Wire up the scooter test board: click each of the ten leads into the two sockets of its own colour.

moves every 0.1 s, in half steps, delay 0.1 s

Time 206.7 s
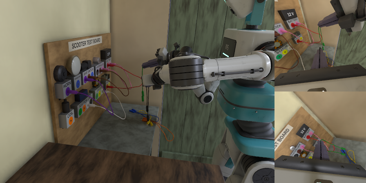C519 R511565540423538552558575532002e602601527 L516583507478546586596497527001e535531377

R470524426508480485500e483494484 L458506421483488505500
R469526424508478485500e484494480 L457506419483488507500
R469526424510478485500e482494480 L457506419483488507500
R469526424510478485500e479492479 L457506419483488505500
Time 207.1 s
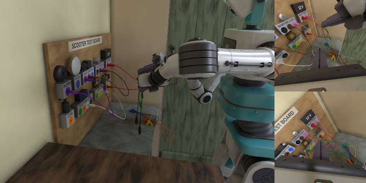C519 R504571523421543543560565547002e598599523 L506584489468555577593506535001e539521368

R469526424508478485500e479490479 L457506419483488505500
R469526424508480485500e477490478 L457506419481488508500
R471526423508480485500e476488476 L457506419481488508500
R471526423509478487500e476486476 L457506419483488505500
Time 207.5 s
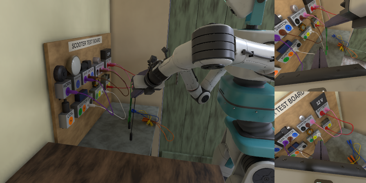C519 R498577507420550534559554560002e592597517 L497585471458563565589515542001e544513361

R469526424511478486500 L457504419483488505500
R469526424510480485500 L457504419483488507500e522498468
R471526423508480485500 L458506421483488507500e521516465
R472524427509480487500 L461508424483488507500e518516470
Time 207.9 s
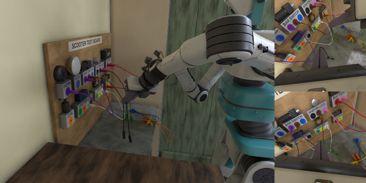C519 R491582490421556526554542572002e587593511 L487586453450568553584525548001e549511354

R474522435507480488500 L464506429485488506500e517512474
R477518444505482488500 L467502439487490506500e515514479
R481516451505486490500 L472502448488492503500e512508484
R484514461506490492500 L477502459490494503500e506506492
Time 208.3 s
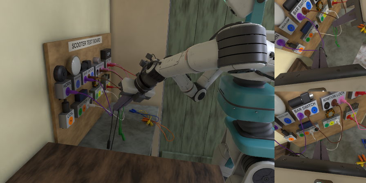C519 R486587477424562519548534581002e582588506 L480587440443571542580533551001e552514349

R488510468505492494500e482482497 L482502468492494502500e505500494
R491506478501494498500e482486510 L487502477494496502500
R497506490499496498500e487492512 L494502487
R509512502499496496500 L511510501498498501500
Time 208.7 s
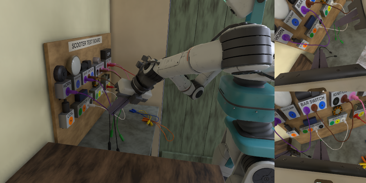C519 R484589471425564517545530584002e578585506 L477588434442572537578536551001e553514348

R525520513500498494500 L525520513499498498500
R540530523500500492500 L540530523498500494500
R553538530499502490500 L553538530498500492500
R565544537498502486500 L566546539499500490500
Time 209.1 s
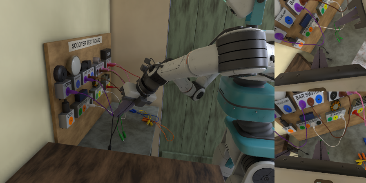C519 R492595476429568516546528584002e584590510 L486594439444574536579534552001e551517350

R576550544497500482500e552538522 L576552544499500488500
R581554547496500480500 L580556545498500486500
R583556548498502480500 L581558547497500484500e467520543
R581560547498502478500 L580562545497500484500e466524548
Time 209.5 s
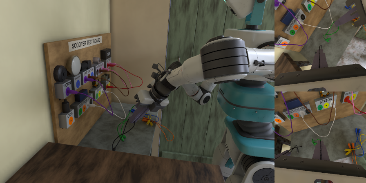C519 R509606486438577514550524583002e596599516 L503606449452580535582526551001e545522357

R576566546497500476500 L580566543497502484500e469532549
R573572543496500478500 L575570540497502484500
R570576538496500478500 L570574540495500485500
R563580536498502478500 L563578538498500486500
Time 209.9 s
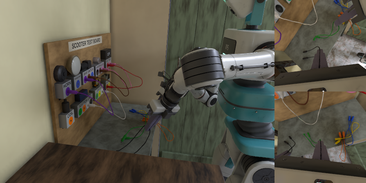C519 R526622495452587512553518583002e610604524 L520622458462586533584518550001e538531369

R556584534498502480500 L558584533498500486500e484556553
R545582526497500484500 L550582527499500488500
R535574521499500488500 L540574522499500490500
R527562515499500490500e528500519 L527560515500500492500
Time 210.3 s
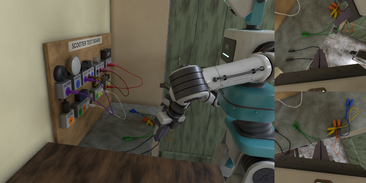C519 R536640501463593510556513582002e621605528 L531640465470590532586511551001e536543379

R520546511498500492500e520500517 L520546511
R510526505 L510524505499502498500
hold
hold
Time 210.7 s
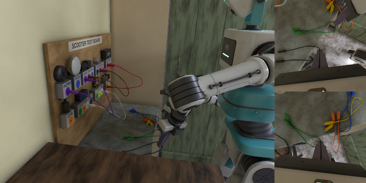C519 R539646503467594509556512582002e624605531 L533646466472591532586509550001e536548381

L500500500
hold
hold
hold
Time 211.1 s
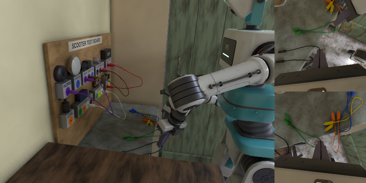C519 R538646503467594510556512582002e624605531 L533646466472591532586509550001e536548381

hold
hold
hold
hold
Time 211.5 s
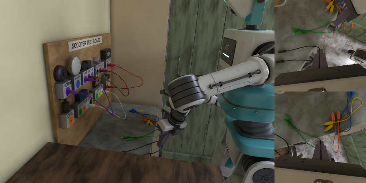C519 R538646503467594510556512582002e624605531 L533646466472591532586509550001e536548381

hold
R500500500500500500520 L500500500500498500521
hold
L500500500500500500500
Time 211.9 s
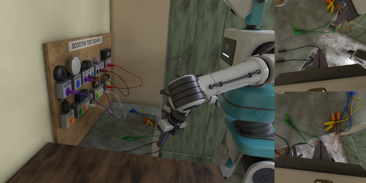C519 R538646503467594510556512582002e624605531 L533646466472591532586509550001e536548381

hold
hold
hold
hold
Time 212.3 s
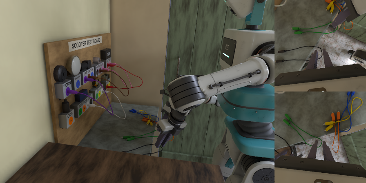C519 R538646503467594510556512582022e624605531 L533646466472591532586509550022e536548381

R500488500 L500488500
R500470500 L500470500
R500456500 L500456500
R500450500 L500450500e493460498
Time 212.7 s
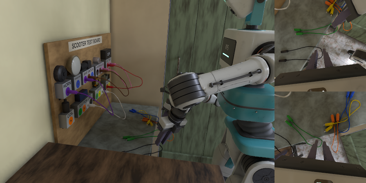C519 R538640503466594509556512582022e622605530 L533640466472591532586509550022e536544380

R500450500 L500450500
R500456500 L500458500
R500474500 L499474498
R500490500 L500490500
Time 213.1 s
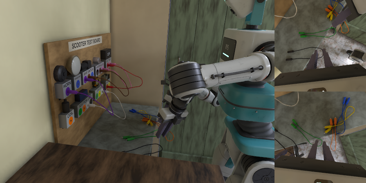C519 R539631503466594509556512582022e618605529 L533631466472591532586509550022e535538379

hold
hold
hold
R486500494503494503497 L490500495502494501500
R471500486504488507500 L480500487505486503500
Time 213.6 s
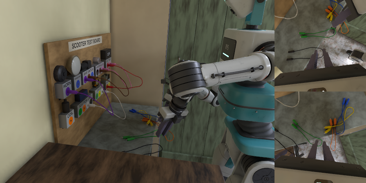C519 R538631503466594510555512582022e617605529 L533631466472591532586509551022e535538378

R460502478505482509500 L470500482508478506500
R453500474504478513500 L462502478511472507500
R451500475505474517500 L460502478511470507500
R448500474508470519500 L458500477511466509500
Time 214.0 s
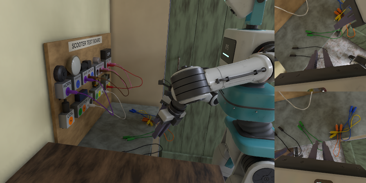C519 R529631498457590508542512590019e614604530 L526631462462587531575508566022e538542373

R448500474508470519500 L460500478513464509500e512524484
R451500475506470519500 L462500478513466509500
R451500475506470519500 L465500479511466509500
R453502474508470519500 L465500479511466509500
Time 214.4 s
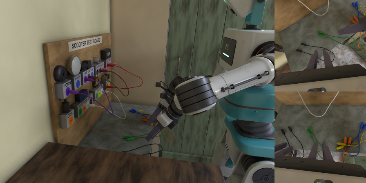C519 R518631492444583501518511598019e611602534 L517631457449582528554506584022e540548370

R451502477508470519500 L463500480513466509500
R451504475505470517500e481490527 L465500479513466509500
R447510476505470517500e478488525 L465500481513466509500e504522507
R447514476506470519500e480488518 L465500481511466509500
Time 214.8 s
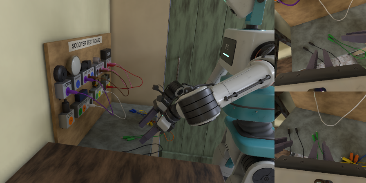C519 R507632487434575492495506600019e607600539 L509631452438576520530500595022e542554369

R448518478505474517500e481488512 L463500480511466509500
R453522481506478513500 L462502478512466507500
R460522485503486510500 L460500477512464507500
R470520490501494504500 L460500477511466509500
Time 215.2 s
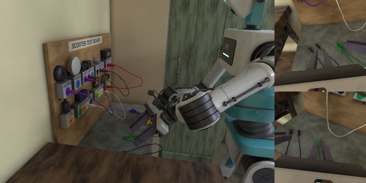C519 R496636482428568483476500597019e602598540 L501632447430571509504492600022e543558371

R484512496 L462500476511468509500
L460500477511472507500
L462500478506482505500e499500502
L468500482502492501500e496490495
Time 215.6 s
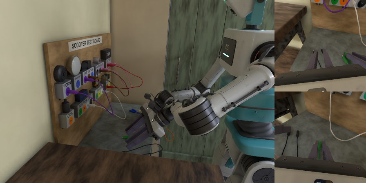C519 R493638481428567482475499597019e601597539 L492632442425566498482483597022e544561373

L480500489
hold
hold
hold
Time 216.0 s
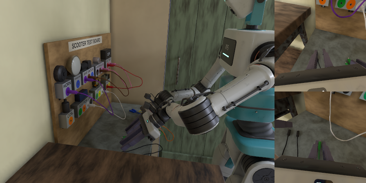C519 R493638481428567482475499597019e601598539 L488632440425566497480483597022e544560372

R495502497499502498500
R489502497501506496500
R484502496502510493500
R483504499502512491500
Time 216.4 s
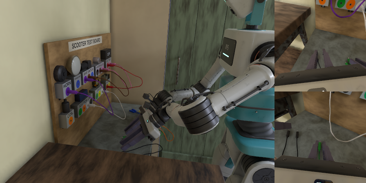C519 R491639481430569485479500598019e598597536 L488632440425566497481483597022e544560372

R480504497501512489500
R482508497502512491500
R486518496502508493500
R491524498
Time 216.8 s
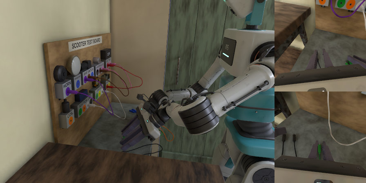C519 R487641480433574491487500599019e593596529 L489632440425566497481483597022e544560372

R496524499
R500518500500500500515
R502508499
hold
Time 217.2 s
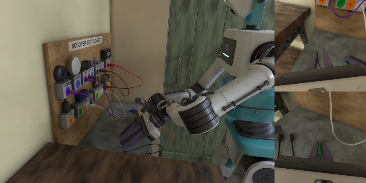C519 R486645480434574492487500599019e593596529 L489632440425566497481483597022e544560372

hold
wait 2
R500500500500500500487
hold
hold
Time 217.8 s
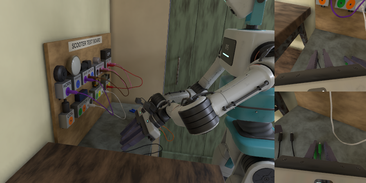C519 R486645480434574492487500599034e593596528 L489632440425566497481483597022e544560372

hold
hold
R509500502
R518500505
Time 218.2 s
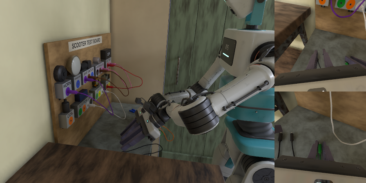C519 R486645480434574492487500599021e594596529 L489632440425566497481483597022e544560372

R523504506
R521506506
R514506504
hold
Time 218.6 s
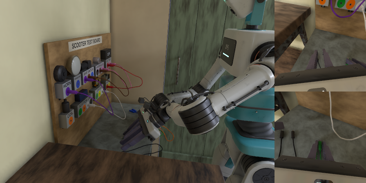C519 R491645481433574491487500599021e597598531 L489632440425566497481483597022e544560372

hold
R502506501499500498479
hold
hold
R502506501502500499500
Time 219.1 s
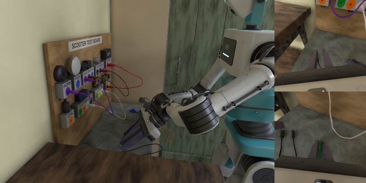C519 R491645481433574491487500599016e597598531 L489632440425566497481483597022e544560372

hold
hold
hold
hold
R502494501497500497500
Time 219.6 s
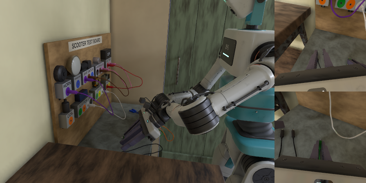C519 R491645481433574491487500599012e597598531 L489632440425566497481483597022e544560372

R504480505491500497500 L501502502500500500508
R501468516483500499500 L505504517498502501500
R504470528479500498500 L509506537495504497500
R507478538472500496500 L516510560492508494500
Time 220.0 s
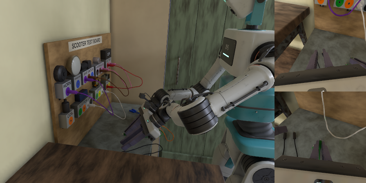C519 R492639484435574483487511599012e599597537 L490632444426567497482484597024e543561376

R507486544470500496500 L518516576489512493500e484508572
R508492548468500497500 L522518589487514491500e484508586
R508494550470498496500 L524516595486514489500e489508591
R508496548472498496500 L524516589488512489500e496508587
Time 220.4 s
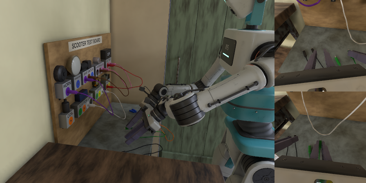C519 R494637495437570466487534593012e604595549 L494636463430571497491495599030e540564393

R507496544476500497500 L519514578489510493500e503508574
R505496538483502499500 L515512558494508495500e506508561
R505496530491500498500 L512510540
R503498516 L504504522500502500500
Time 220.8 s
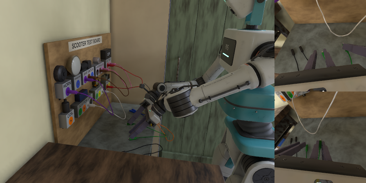C519 R495636503438565457488547588012e608593557 L498639476433574497496500600030e541565407

hold
hold
L499500498
R500500500
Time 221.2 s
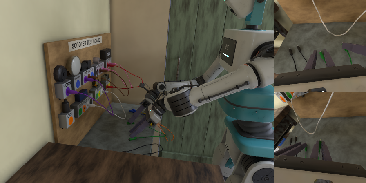C519 R495636504438566457488547588012e608592557 L498639477433574497496500600030e541565408

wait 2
L506506505501498498500
L509514508501494496500
L509520508
L506522507501498498500
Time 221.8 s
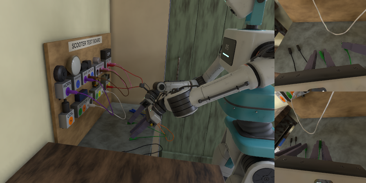C519 R495636504438566457488546588012e608592557 L499641478434575496494500600030e542567410

L503522503
L502518501
hold
hold
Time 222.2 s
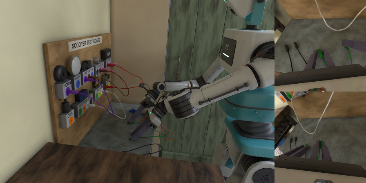C519 R495636504438566457488546588012e608592557 L500645479435576496493499600030e544569411

L500500500500500500470
hold
hold
hold
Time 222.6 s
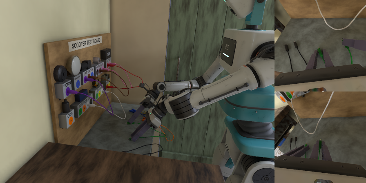C519 R495636504438566457488546588012e608592557 L500645479435576496493499600013e543569411

L500502500
hold
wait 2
R502482499502502499500 L499482498
R506462498504504501500 L498460494
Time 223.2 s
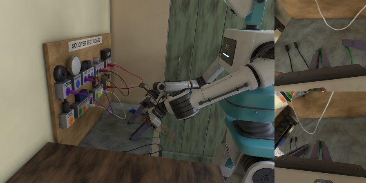C519 R495635504438566458489546588012e608592557 L500644479435576496493499600012e543568410

R527458494511506501500 L496438480500502500500e477466471
R547458488513508500500 L494426466500504500500e471454452
R542436486515510500500 L492418450500506500500
R523412485518510503500 L489416441498508501500
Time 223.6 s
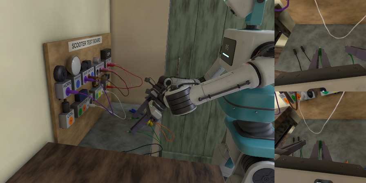C519 R503624502435569468494538592012e612593558 L499628472435576499497499600012e538560400

R506398484521512506500e456494484 L488416439499508504500
R494396485522514510500 L488416439500508508500
R469404493522514512500 L488416439501508510500e499450421
R443420498524514512500 L484418438500508513500e505450425
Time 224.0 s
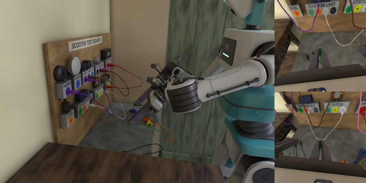C519 R501601499428568486501522597012e600592552 L496609458431572504504498600012e536549382

R419454507522514504500 L461426447500508513500e511454430
R402486514518514499500 L437440462501510510500e513460444
R395504519516512491500 L416466485499510502500e506472471
R397510520513512488500 L401492504498508494500e496482501
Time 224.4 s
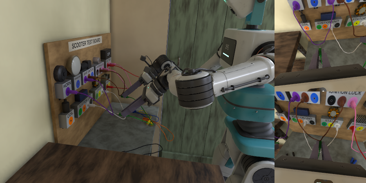C519 R481596502428570504512507599012e580584542 L484596450427567509511499599012e538541370

R405510518509510489500 L398506516499508488500e488486524
R417510516508506493500 L401508519497508484500e484486538
R435508513 L408508519499506488500e483490547
R454508507 L417510516498504494500
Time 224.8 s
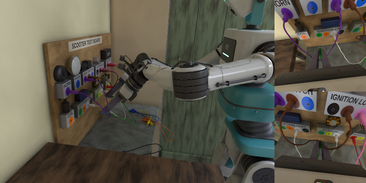C519 R463598505433574513518499598012e568573534 L462598453434575511516500599012e535538377

R476506505 L437510512499504498500
L457506509
R500500500 L478504504500500500500
hold
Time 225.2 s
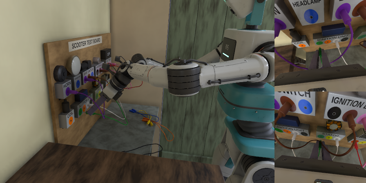C519 R460598506433573512517500598012e567572533 L451599455435575512517500598012e534538383

hold
hold
R492502502 L493500504
R482504503 L483498507
R482502501 L481498508
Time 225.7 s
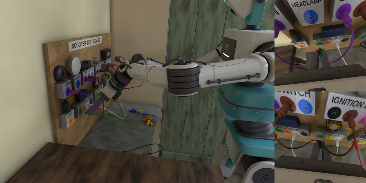C519 R459599506433573512517500598012e567571532 L450599455435575511517500598012e533539385

R486500502 L484498503
R486500502 L488500501
R486500502 L487500504
R484500503 L485500505
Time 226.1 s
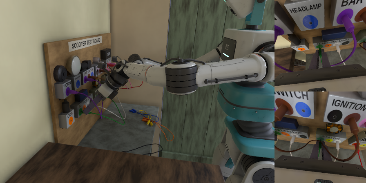C519 R455599506433574512517500598012e565569531 L447599456436576511517500599012e533539388

R478500504 L478500504
R474500504 L471500507
R470500505 L471500509
R474500504 L475500507
